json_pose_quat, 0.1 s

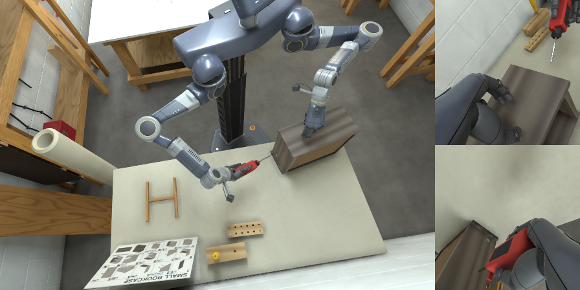R 390 -226 1019, 4 98 -21, -12 -21 -97, 35, tips 16 23 124, 19 73 125, 4 73 126, -14 64 121, -28 87 110. L 392 81 1093, 0 0 -100, -73 68 0, 44, tips 15 -17 124, 24 -76 126, 6 -77 125, -10 -40 66, -22 -39 60. Base. Camera 625 -444 2031, -38 15 -91, 52 85 -8
{"right": {"position": [0.390, -0.226, 1.019], "rotation": [0.627, -0.776, 0.058, 0.020], "gripper": 0.035, "thumb": [0.016, 0.023, 0.124], "index": [0.019, 0.073, 0.125], "middle": [0.004, 0.073, 0.126], "ring": [-0.014, 0.064, 0.121], "little": [-0.028, 0.087, 0.110]}, "left": {"position": [0.392, 0.081, 1.093], "rotation": [0.002, 0.399, -0.917, 0.001], "gripper": 0.044, "thumb": [0.015, -0.017, 0.124], "index": [0.024, -0.076, 0.126], "middle": [0.006, -0.077, 0.125], "ring": [-0.010, -0.040, 0.066], "little": [-0.022, -0.039, 0.060]}, "base": [0.000, 0.000, 0.000]}

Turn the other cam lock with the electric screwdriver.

{"right": {"position": [0.371, -0.209, 1.021], "rotation": [0.656, -0.743, 0.126, 0.046], "gripper": 0.020, "thumb": [0.020, 0.071, 0.099], "index": [0.020, 0.039, 0.112], "middle": [0.004, 0.052, 0.118], "ring": [-0.012, 0.064, 0.121], "little": [-0.027, 0.087, 0.110]}, "left": {"thumb": [0.015, -0.018, 0.125], "middle": [0.006, -0.077, 0.126], "little": [-0.021, -0.039, 0.060]}}
